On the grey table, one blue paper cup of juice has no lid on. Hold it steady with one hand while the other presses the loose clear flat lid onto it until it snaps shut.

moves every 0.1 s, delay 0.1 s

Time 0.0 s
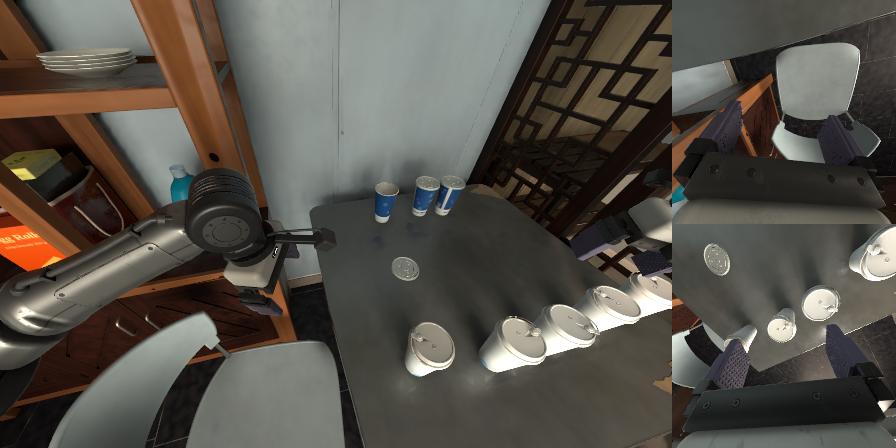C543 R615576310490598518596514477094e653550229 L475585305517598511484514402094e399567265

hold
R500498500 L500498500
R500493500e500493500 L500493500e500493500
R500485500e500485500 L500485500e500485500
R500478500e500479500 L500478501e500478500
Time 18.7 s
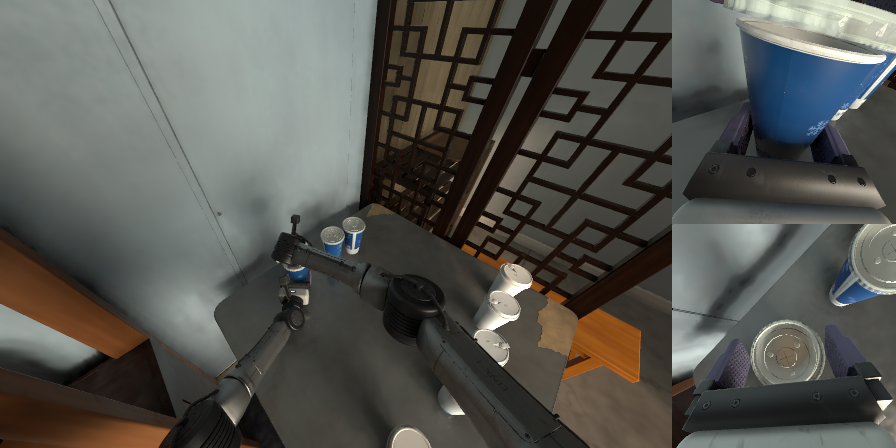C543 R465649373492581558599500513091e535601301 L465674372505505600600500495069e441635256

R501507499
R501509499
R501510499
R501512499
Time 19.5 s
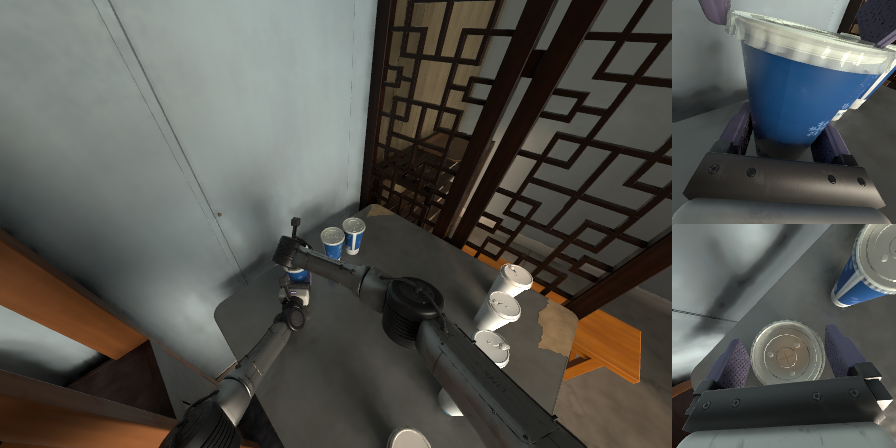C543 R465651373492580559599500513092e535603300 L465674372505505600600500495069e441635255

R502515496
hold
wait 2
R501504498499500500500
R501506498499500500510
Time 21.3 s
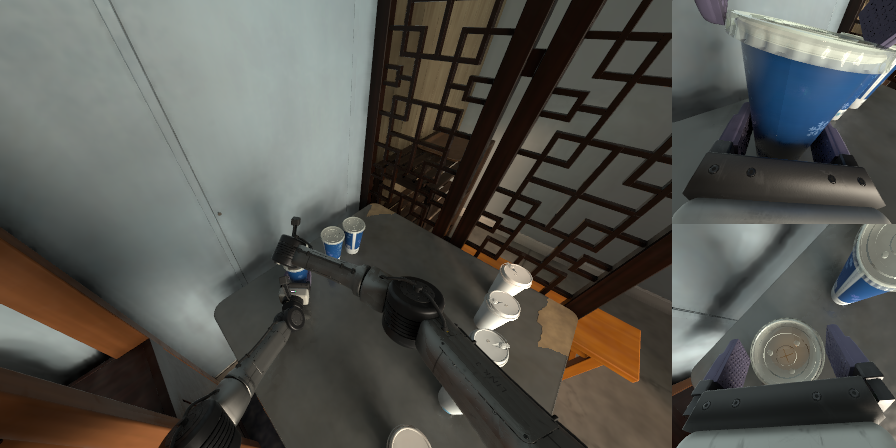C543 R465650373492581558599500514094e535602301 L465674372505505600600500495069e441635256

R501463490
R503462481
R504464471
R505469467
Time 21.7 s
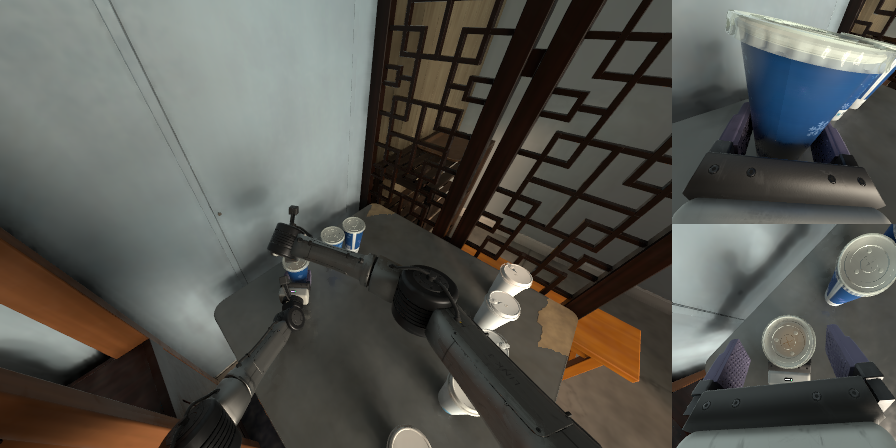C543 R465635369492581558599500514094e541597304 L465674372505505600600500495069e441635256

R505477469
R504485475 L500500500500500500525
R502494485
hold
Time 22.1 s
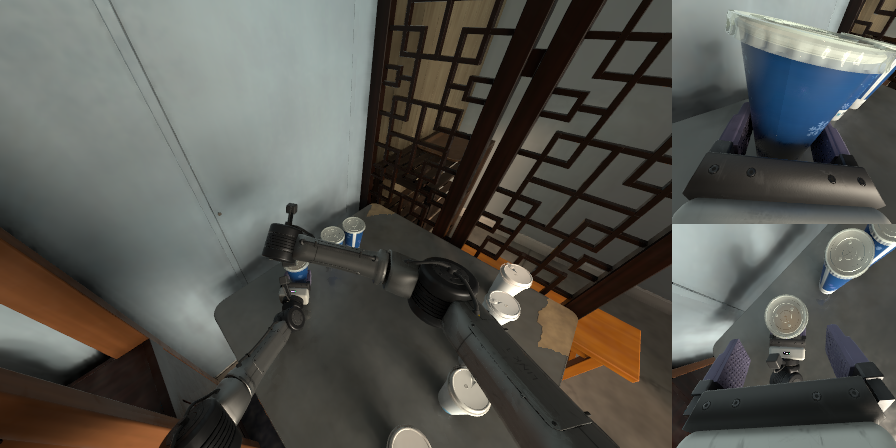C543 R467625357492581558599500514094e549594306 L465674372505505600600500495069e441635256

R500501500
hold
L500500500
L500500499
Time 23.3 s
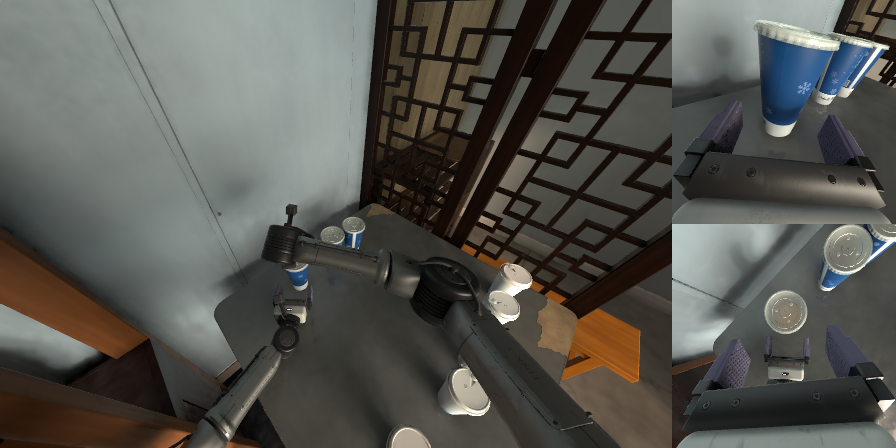C543 R467625355492581558599500514094e549594306 L464672353504505600600500496094e426648238

L500493485
hold
hold
L501500500
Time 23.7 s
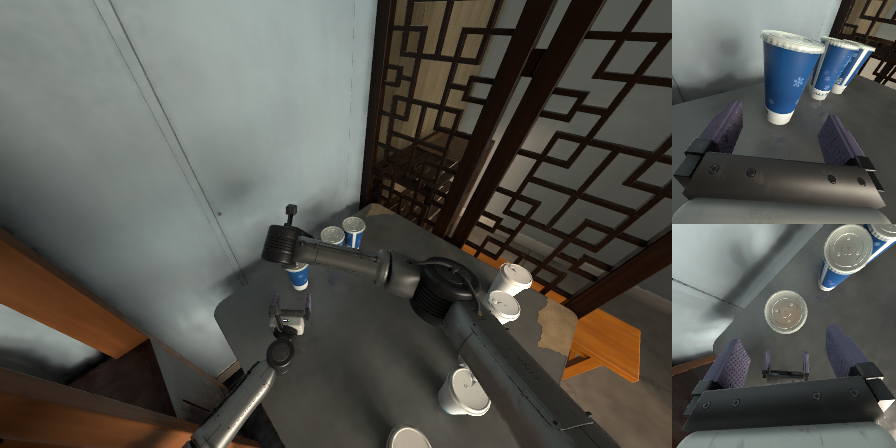C543 R467625355492581558599500514094e549594306 L464670346504505600600500496094e420650231

hold
hold
hold
hold
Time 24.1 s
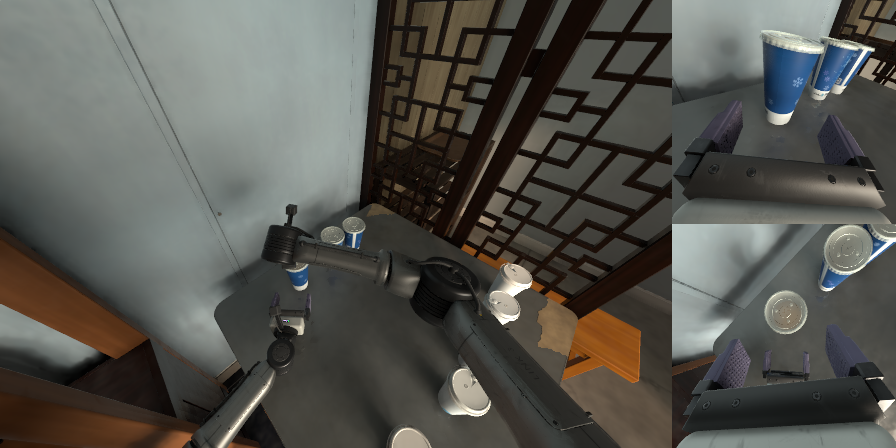C543 R467625356492581558599500514094e549594306 L464670346505505600600500495094e421650231

hold
hold
hold
hold
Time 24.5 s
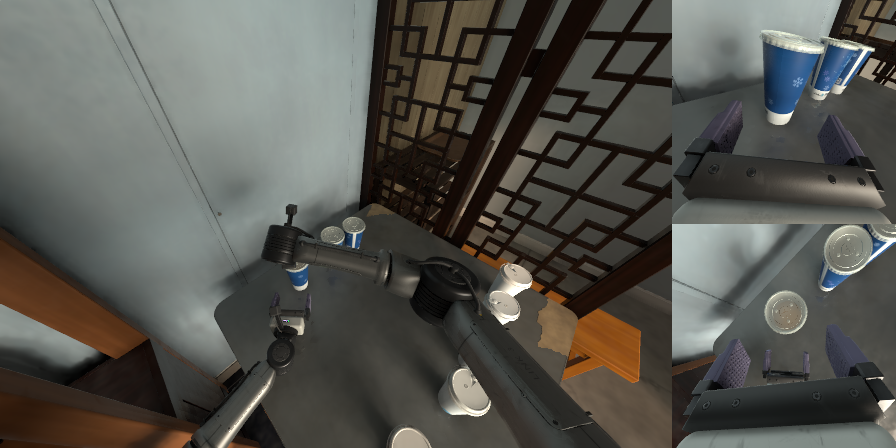C543 R467625356492581558599500514094e549594306 L464670346505505600600500495094e421650231

hold
hold
hold
hold
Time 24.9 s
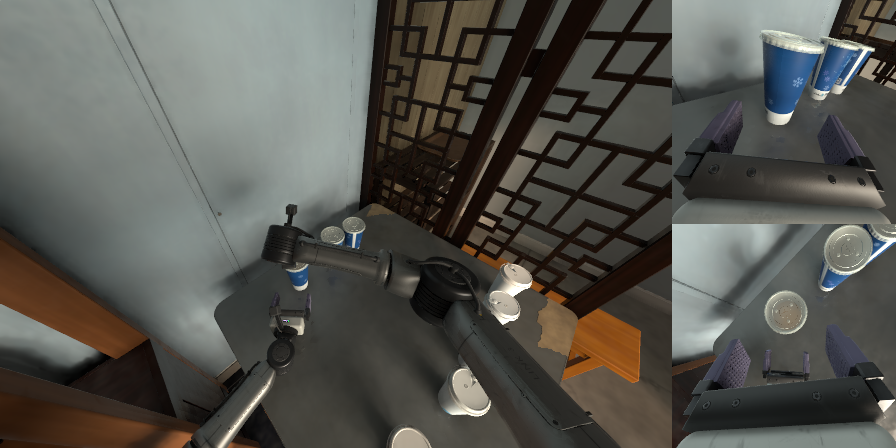C543 R467625356492581558599500514094e549594306 L464670346505505600600500495094e421650231

done
